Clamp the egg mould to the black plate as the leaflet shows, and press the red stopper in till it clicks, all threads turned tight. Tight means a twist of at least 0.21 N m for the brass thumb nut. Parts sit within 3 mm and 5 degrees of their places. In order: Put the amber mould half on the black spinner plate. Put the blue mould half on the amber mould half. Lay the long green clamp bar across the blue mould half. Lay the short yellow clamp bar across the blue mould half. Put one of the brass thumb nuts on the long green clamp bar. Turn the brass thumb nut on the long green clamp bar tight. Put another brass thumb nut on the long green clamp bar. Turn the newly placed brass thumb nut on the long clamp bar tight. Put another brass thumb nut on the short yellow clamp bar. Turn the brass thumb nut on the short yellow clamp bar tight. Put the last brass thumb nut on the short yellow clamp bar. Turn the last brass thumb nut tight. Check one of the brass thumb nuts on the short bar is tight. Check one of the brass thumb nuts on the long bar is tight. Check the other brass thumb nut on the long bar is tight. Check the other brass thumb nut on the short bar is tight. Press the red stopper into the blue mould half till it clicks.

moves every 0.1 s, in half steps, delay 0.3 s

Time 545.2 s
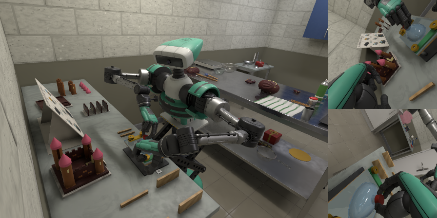C526 R487630439474593473572500431016t515531624i523562625m505562625r490543557l478542552e427587530 L489617373461591488562516423016t517474607i517431608m506456574r490460566l479461560e588593401

R497524498
hold
hold
R497518498t504528489i498489496m500486494
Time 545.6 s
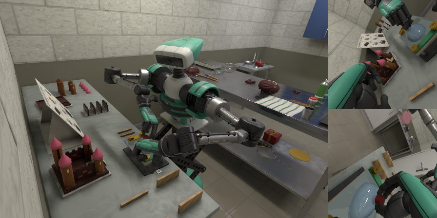C526 R487630438474593472572500431016t515531624i523561625m504561625r490543556l478541551e427587531 L489617373461591488562516423016t517474607i517431608m506456574r490460566l479461560e588593401

R497512498t503520493i499493497m500489496
R498506499t502516495i499495498m500492497
R498502499500500500500t501512497i500496499m501493498
R500496500t501510498i499497500m501494498
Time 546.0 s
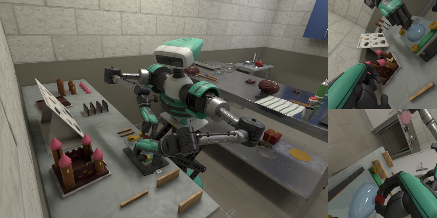C526 R487630438474593473572500431016t514530624i523561624m505562625r490543556l478541551e427587530 L489617373461591488562516423016t517474607i517431608m506456574r490460566l479461560e588593401

R500492500t501509498i500498500m500495498
Rt500507498m500495498
Rl500500501
Rt499506499i499498500m500496499r500500501
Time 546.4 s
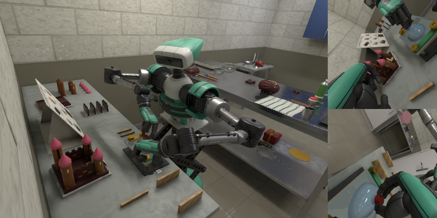C526 R487630438474593473572500431018t515529624i524562625m506562625r490543556l478541551e427587530 L489617373461591488562516423016t517474607i517431608m506456574r490460566l479461560e588593401

Rt499506499i499499500r500499502l501500502
Rt499504499m500497499
Rt500502499i500499499m500499499r500500499l500500499
Rt500500499i501500500m500500499
Rt500499500i501501500m500501500
R500498503t500498500i500502500m500502500
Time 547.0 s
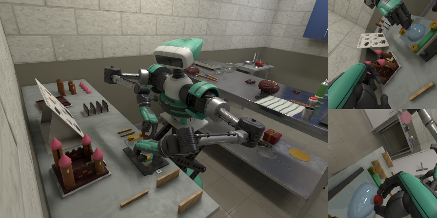C526 R487629438474593473572500431019t516529625i524563625m506563626r490542558l478541553e427587530 L489617372461591488562516423016t517474607i517431608m506456574r490460566l479461560e588593401

Rt500498500i500503500m500503500
Rt500495500i500506500m500507500r500500501l500500501
Rt500490500i500511500m500512500r500499502
R500500500i499510500r500498506l501498505
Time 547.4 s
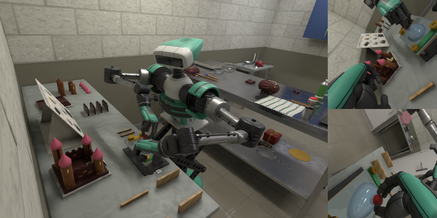C526 R487629438474593473572500431023t516527624i524564625m506565626r490542556l478541551e427587531 L489617373461591488562516423016t517474607i517431608m506456574r490460566l479461560e588593401

Rr500499504l501499503
Rl501498505
Rr500500502l501499504
Rl501499504
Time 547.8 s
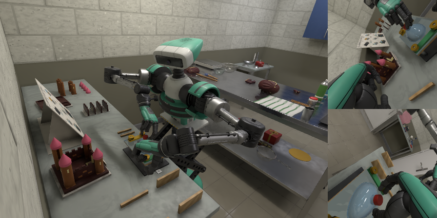C526 R487629438474593473572500431043t516518624i524575625m506576626r490541560l478540554e427587531 L489617372461591488562516423016t517474607i517431608m506456574r490460566l479461560e588593401

Rr500500502
R500498500t499500500r500500502
R500486500r500500502
R500472500r500500502
R500456500
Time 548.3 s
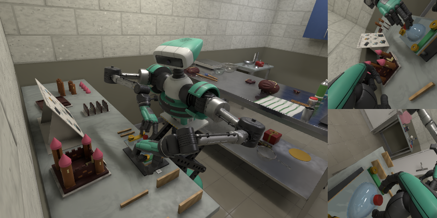C526 R487629438474593473572500431045t516516624i523576625m506577626r490541563l479539559e427587531 L489617373461591488562516423016t517474607i517431608m506456574r490460566l479461560e588593401

R500448500e503472502
R500464500
hold
hold
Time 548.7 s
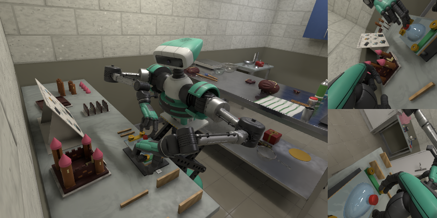C526 R487623438474593473572500431045t515516624i523576625m506577626r490541565l479539560e428585530 L489617373461591488562516423016t517474607i517431608m506456574r490460566l479461560e588593401

hold
hold
R496474512500498497500
R492450527499494494500
R485438546498494493500
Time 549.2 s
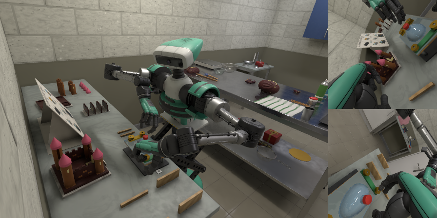C526 R487619438474593473572500431045t515516624i523576625m506577626r490541566l479539560e428582531 L489617372461591488562516423016t517474607i517431608m506456574r490460566l479461560e588593401

R478436563500494493500
R478436573501496496500
R480438577e491482566
R485440574502502501500e495476564
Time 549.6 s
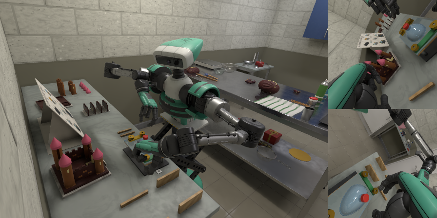C526 R486610444478593471574497433045t515516624i523576625m506577626r490541566l479539560e426581536 L489617372461591488562517423016t517474607i517431608m506456574r490460566l479461560e588593401

R489444564502504504500
R494452551502506507500
R498464539502506507500
R500478520501504506500
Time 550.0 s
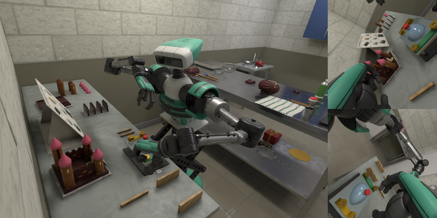C526 R482597460480593471575496434045t515516624i523576625m506577626r490541566l479539560e424578551 L489617373461591488562516423016t517474607i517431608m506456574r490460566l479461560e587594401

hold
R500500500
hold
hold
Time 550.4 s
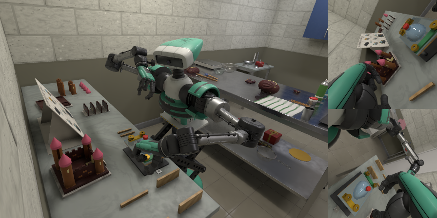C526 R481589468474592472573499432045t515516624i523576625m506577626r490541566l479539560e425574556 L489617373461591488562516423016t517474607i517431608m506456574r490460566l479461560e588593401

hold
hold
hold
hold
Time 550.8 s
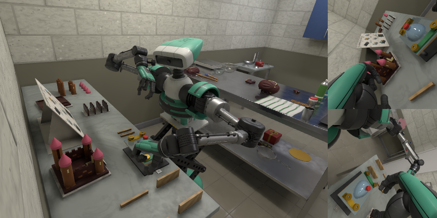C526 R481589468474593472573500431045t515516624i523576625m506577626r490541566l479539560e425574556 L489617373461591488562516423016t517474607i517431608m506456574r490460566l479461560e588593401

hold
hold
hold
hold
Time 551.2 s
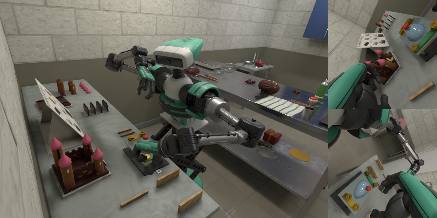C526 R481589468474593472573500431045t515516624i523576625m506577626r490541566l479539560e425574556 L489617373461591488562516423016t517474607i517431608m506456574r490460566l479461560e588593401

done
